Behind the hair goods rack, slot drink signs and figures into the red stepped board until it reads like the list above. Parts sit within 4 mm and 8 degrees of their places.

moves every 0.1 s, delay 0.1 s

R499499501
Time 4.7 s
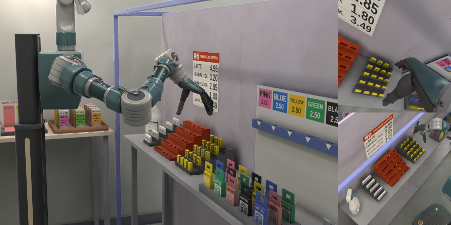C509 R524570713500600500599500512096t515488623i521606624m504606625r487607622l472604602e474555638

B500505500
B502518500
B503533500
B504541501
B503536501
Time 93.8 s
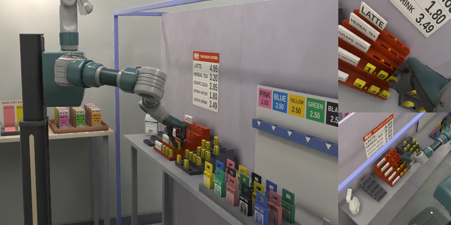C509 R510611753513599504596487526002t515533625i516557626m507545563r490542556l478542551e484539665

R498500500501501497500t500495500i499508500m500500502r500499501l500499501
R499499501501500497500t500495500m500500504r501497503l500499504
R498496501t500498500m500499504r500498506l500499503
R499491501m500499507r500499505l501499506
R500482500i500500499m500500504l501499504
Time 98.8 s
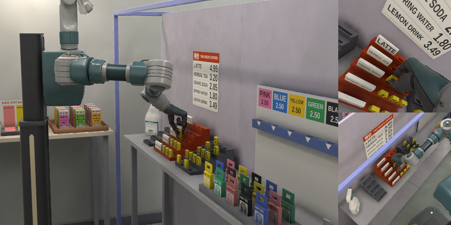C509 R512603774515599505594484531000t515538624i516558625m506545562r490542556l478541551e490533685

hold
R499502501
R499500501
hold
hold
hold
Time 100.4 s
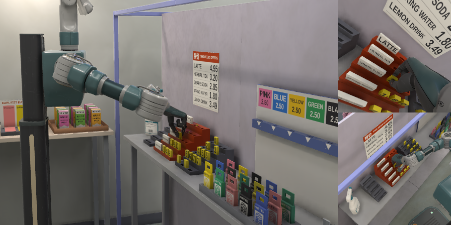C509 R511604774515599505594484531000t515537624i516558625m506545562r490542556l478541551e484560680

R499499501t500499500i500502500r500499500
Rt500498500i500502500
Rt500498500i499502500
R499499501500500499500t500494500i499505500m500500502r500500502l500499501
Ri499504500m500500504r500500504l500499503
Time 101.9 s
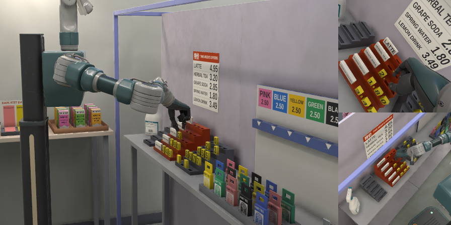C509 R512595762516599505560486579009t515530624i515565625m507543574r490540566l479539559e478548658

R501503472494462498500e489455473
R503502474495466499500e492462483
R503502475495470499500e492479487
R502503476495471499500
R502504475495467498500e494515494
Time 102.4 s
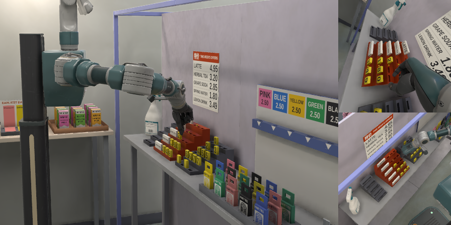C509 R513597748517599505505494600009t515530624i515565625m507543574r490540566l479539560e474534649

R501504473495463499500
R501505470494460499500
R501504469493458498500
R501504468493457498500
R502504468492457499500
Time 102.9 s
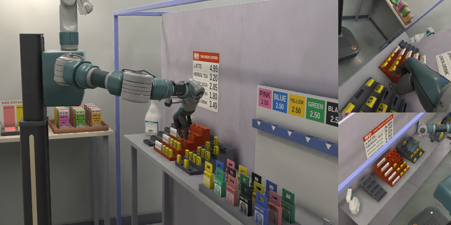C509 R515599734516599506446504584009t515530624i515565625m507543574r490540566l479539560e473540649

R502506467492457499500e513498517
R502506468492457499500e512494516
R502506467492457499500e512491516
R502506468492456500500e511491516
R502509470493458500500e508495512
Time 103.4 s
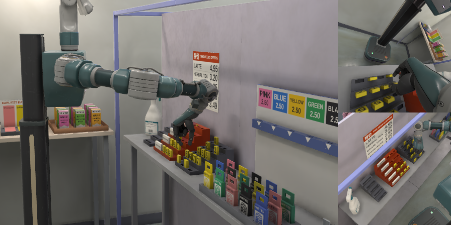C509 R516602717513599506404512524009t515530624i515565625m507543574r490540566l479539560e478538655

R502514475494462500500e506499510
R501518483494469500500
R500519493495477500500
R499516500497487500500
R500507501499495500500
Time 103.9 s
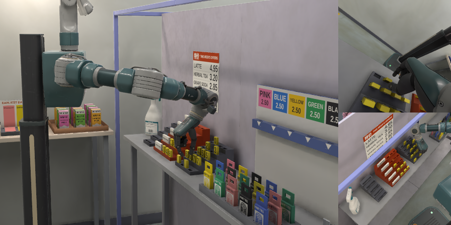C509 R517611708510599504406511467009t515530624i515565625m507543574r490540566l479539560e482539662

hold
hold
R498502501t500501500
R499512501t500505500i500495500
R499521501
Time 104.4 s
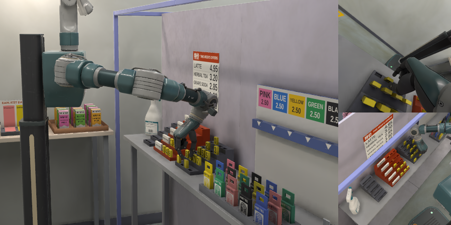C509 R517613708510599504406510467008t515531624i515564625m507543574r490540566l479539560e482540662

R499517501t500505500
R499507501t500505500i500495500
Rt500504500i500495500
Rt500505500i501495500
Rt501503499i501497499
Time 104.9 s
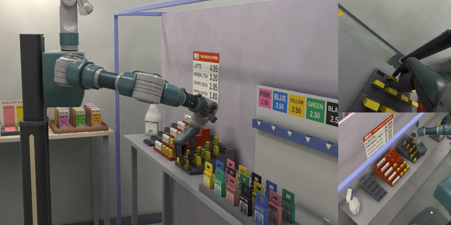C509 R517617708510599504406511467000t515536625i516558626m507543574r490540566l479539560e482543663

R499498501t501507497i501493497m500500498r500500498l500500498
R499491501t501510496i501490496m500500497r500500497
R499482501l501500497
R499476501t501510497i502490497m500500497r500500497e500488497
R499474501m500500497r500500497l501501497e501486499
R499473504m500500497
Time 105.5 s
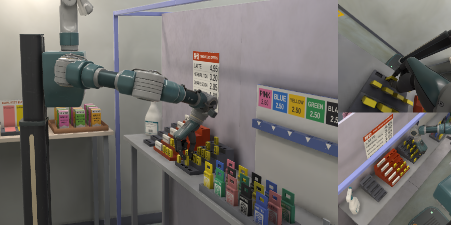C509 R517610708510599504406511467000t515537624i516558625m507544570r490540563l479539557e482538662

R497475509500501500500m500500497r500500497l500500498
R496480516500506500500m500500497l500500498
R495483521501514501500m500500497r500501497l500500498
R494487524502524501500
R493489525503533501500m500500497r500501498l500501498e498499496
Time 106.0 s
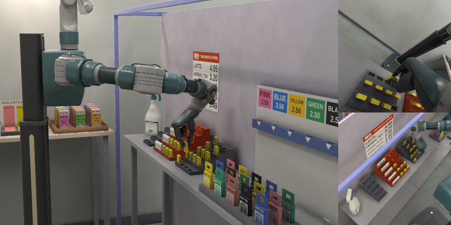C509 R516599715510599504403510480000t515537624i516558626m507544566r490541559l479540553e483535663

R493491525504541501500
R494492526505545501500m500501498r500501498
R494493526505547502500e489504482
R493494527505547502500e486501478
R493495527505548501500r499501499l500501499e484500476
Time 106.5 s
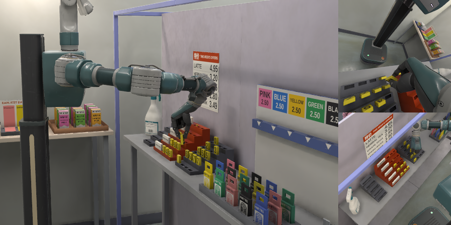C509 R513595728509600503415507552000t515538624i516558626m507545563r490542556l478541551e478536655

R493495527505548501500e485500479
R495494527505548501500e485497480
R495496527505547502500e489494486
R497498525504543502500e494488492
R499497523503538501500e498480497
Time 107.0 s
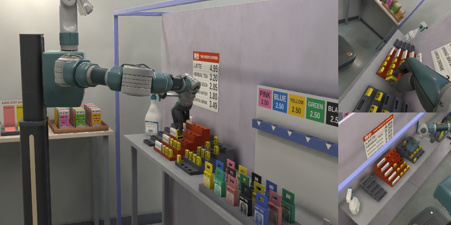C509 R510594740508600502474500597000t515538624i516558626m507545563r490543556l478542551e473534648

R499498521503535501500
R499498520503533501500
R500499519502532501500e507504509
R501500521501533502500
R503501523501539503500
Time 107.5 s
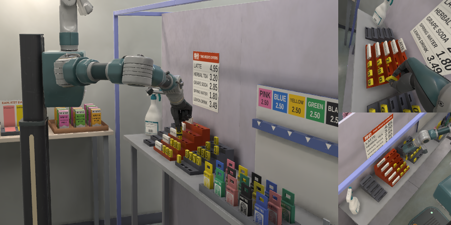C509 R510593751507600501540496591000t515538624i516558626m507545563r490543556l478542551e476530652

R506501526502543502500
R508504526502543502500e520535538
R508507523501538502500e518532539
R506512516499529502500
R504512510499519501500
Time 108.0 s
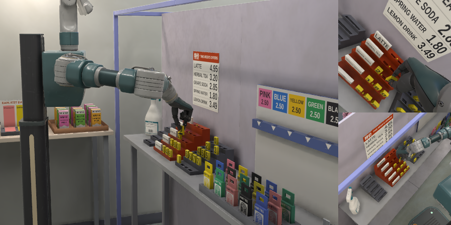C509 R513595762503600501587497549000t515538624i516558626m507545563r490543556l478542551e484540666

R501510505499510501500
hold
hold
hold
Rt502509497
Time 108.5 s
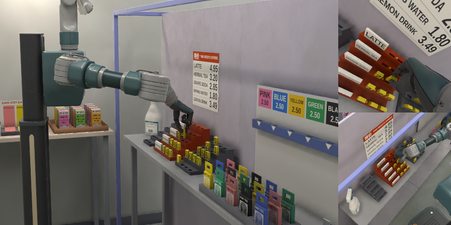C509 R515598765501600500594499533000t515538624i516558626m507545563r490543556l478542551e486543673

R499501500500500499500
R498504500501503498500
R498508499501504498500
R498509500500503499500
R499508501
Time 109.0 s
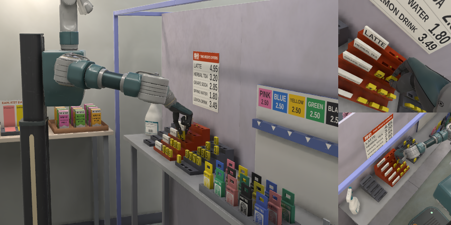C509 R515600764503600500595497530000t516538624i517558626m507545563r490543556l478542551e486544673

R499508501
R499507501
hold
hold
hold
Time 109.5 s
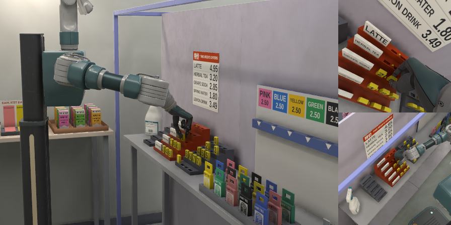C509 R515604764503600500596497529000t516538624i517558626m507545563r490543556l478542551e486546674

Rt501506499i500493498
Rt500501500i500498500
Rt500499500i500501500
R499499500t500499500i500501500
Rt500498499i500502499
Rt500498500i500503500
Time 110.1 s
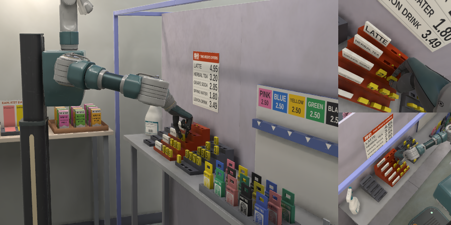C509 R515603764503600500596497529001t515536625i516559626m507545563r490543556l478542551e486546674

Rt501494500i500505500m500500502r500499502l500499501
Rt500495500i499504500m500497504r500498506l501498505
Rt500496500m500499507r500499505l500498504
Rm500500504r500499503l501498506
Rm500500503r500499505
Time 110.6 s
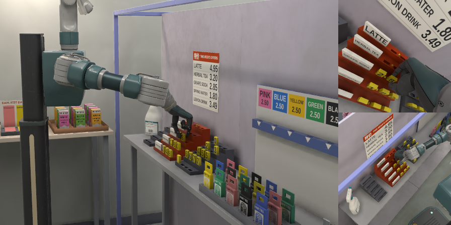C509 R515603764503600500596497529008t515530624i515564626m507543568r490541560l478540555e486546673

R499500501501500499500m499500502r500499505l501500504
R499500501501500497500l501500502
R498500501501500496500m500500502l500500502
R498499501501500496500m500500502
R497499500502500496500m500500502
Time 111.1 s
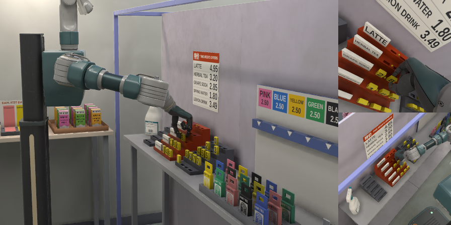C509 R515603764507600502595493529009t515530624i515564626m506543571r490540566l479539559e485547673

R497499500502500496500m500500502
R498495500501500497500e500497498
R500489499m500501502e501492498
R503479492e499486490
R507474481e494483479
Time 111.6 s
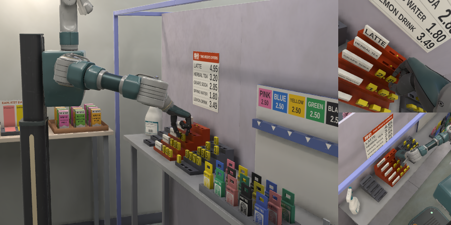C509 R515600764512599504595488529009t515530624i515564626m507543573r490540566l478539560e485545670

R512479464500499499500e485484463
R517488451501499498500e476488453
R519497445501498497500
R519503445501497496500
R519508445501497496500
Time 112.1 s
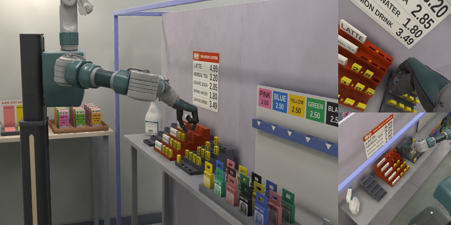C509 R523593742515599505594484531009t515530624i515564626m506544574r490540566l478539560e473540648

R519510446501498497500
R518512449501499498500e468498470
R515515457e475497478
R510516471500500499500
R505514485
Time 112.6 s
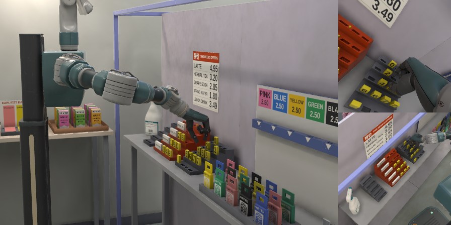C509 R532600716519598507592480533009t515530624i515564626m506544574r490540566l478539560e459540634

R502508495
R500502499
hold
hold
hold
R499512501t500501500i500498500
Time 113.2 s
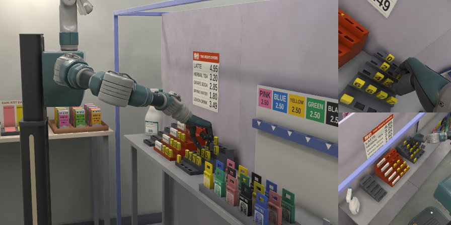C509 R534603714519598507592480533009t515530624i515564626m506544574r490540566l478539560e458540634

R499522501t500505500i501495500
R499519501
Ri501494500
Rt500504500i500495500
Rt500504500i500495500
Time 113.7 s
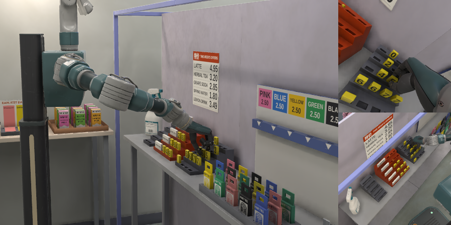C509 R534609714519598507592480533002t515534624i516559626m506544574r490540566l478539560e458543635

Rt500501500
R499498500t500504499i501495498m500500499l501500499
R499491500t501508497i502491496m500500497r500500497l501500497
R499481501t501510496i502490496
R498468504t501511496m500500497r500500497
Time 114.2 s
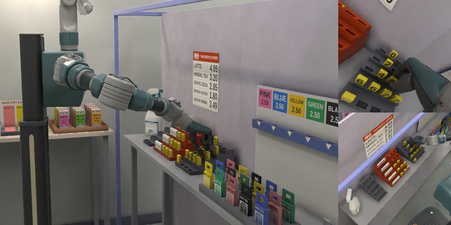C509 R534607714519598507592480533000t515535624i517556625m506544572r490540564l479539558e458542634

R496460509m500500497r500500497l501501497e502484500
R491463523499501501500m500500497e511486507
R486473536499502502500i501490497m500500497r500500497e520490515
R483486547499502503500m500500497r500501497l500500498e529498526
R481497552499502503500e533503533
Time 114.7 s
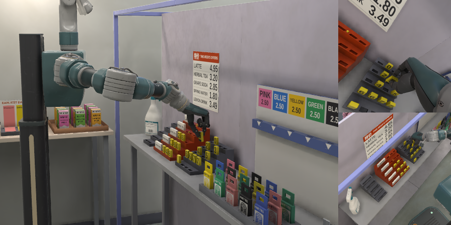C509 R530591724518598506593481531000t515536624i516556625m506544568r490540560l479540555e465536640

R479505554499502503500m500500497r500501497l500500498e534507538
R479508553499502502500e532508540
R480512549e528510542
R483514543499501501500m500501498r500501499l500501499
R487516530
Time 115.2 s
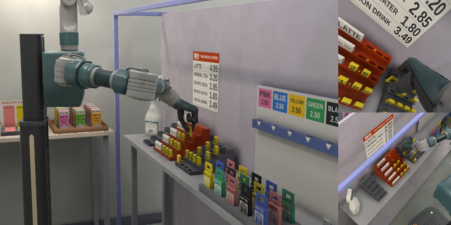C509 R520594750514599504595486529000t515536624i516556626m507544565r490541557l479540552e481541660

R492514517500500500500
R496509506m500500499r499501499l500501499
hold
hold
hold
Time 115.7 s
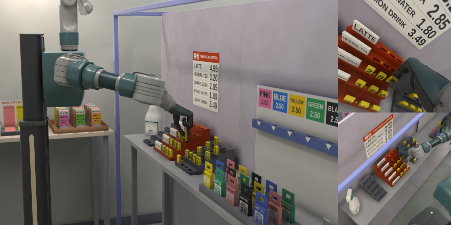C509 R517599756513599504595486529000t515536624i516556626m507545563r490542556l478542551e482544664

R502502502
R503505502
R503507501
R503508499
R501508499
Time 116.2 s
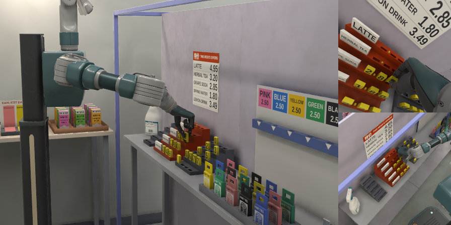C509 R519602756513599504595486529000t515536624i516556626m507545563r489542556l478542551e482545665

R498508501
hold
hold
hold
Rt501508498i501493498r500501500
R499499500t500503499i500498499
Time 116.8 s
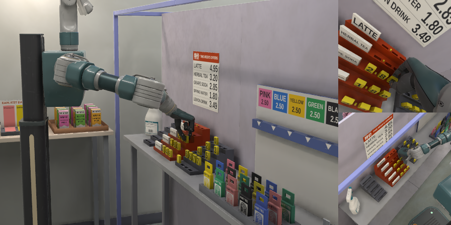C509 R519604756513599504595486529000t515536624i516556626m507545563r490542556l478542551e482547665

R499499500500500499500t500499500i500501500r500499500
Rt500499500i500501500r500499500
R498500501500500499500t500498500i500502500
R498500501501500499500t500498500i499502500
R498500501501500498500t500494500i499507500m500500502r500500501l500499501
